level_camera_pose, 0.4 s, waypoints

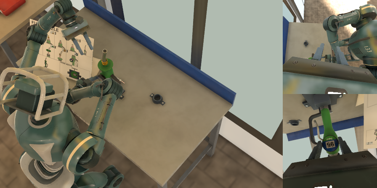R -349 1646 1080, 61 41 68, -75 1 67, 52. L -341 1279 1005, 36 74 -57, -83 -2 -55, 38. Base. Camera 1826, -7 86 51, 100 8 0
R413912520561541568425501567052 L415820501536574443417498445038 B500500500

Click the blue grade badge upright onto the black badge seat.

R414911521561541568425501567043
